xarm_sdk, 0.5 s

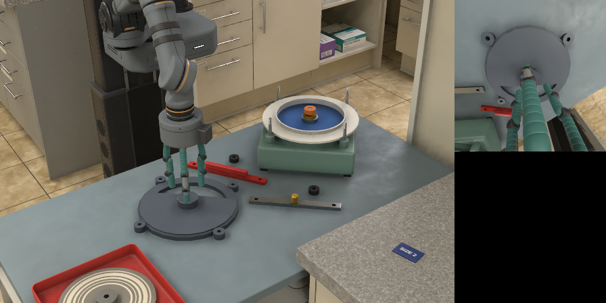R 556 -178 67, -1 1 -100, -1 -100 -1, 66. Base. Camera 1741 -799 993, -72 45 -53, 55 84 -3
arm.set_servo_cartesian([556.0, -177.5, 66.9, -179.6, 0.4, -0.3])
arm.set_gripper_position(436)
base.move(0.0, 0.0, 0.0)

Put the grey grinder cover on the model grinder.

arm.set_servo_cartesian([556.1, -177.6, 60.8, -179.9, 0.2, -0.4])
